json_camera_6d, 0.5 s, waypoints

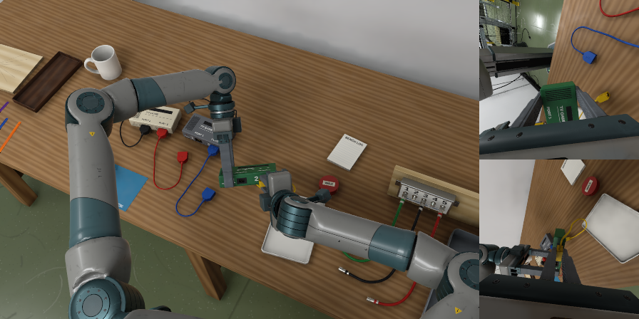R 65 58 1279, -19 -23 96, 11 96 25, 14. L -26 48 1355, 11 96 25, 4 -26 97, 77. Camera 2090, -10 -54 -84
{"right": {"position": [0.065, 0.058, 1.279], "rotation": [0.976, -0.148, 0.157, 0.105, 0.962, 0.250], "gripper": 0.014}, "left": {"position": [-0.026, 0.048, 1.355], "rotation": [-0.994, 0.094, 0.061, 0.035, -0.257, 0.966], "gripper": 0.077}}

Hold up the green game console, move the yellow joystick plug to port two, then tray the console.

{"right": {"position": [0.066, 0.054, 1.289], "rotation": [0.972, -0.154, 0.176, 0.107, 0.962, 0.252], "gripper": 0.000}, "left": {"position": [-0.025, 0.048, 1.354], "rotation": [-0.993, 0.092, 0.074, 0.048, -0.252, 0.967], "gripper": 0.067}}
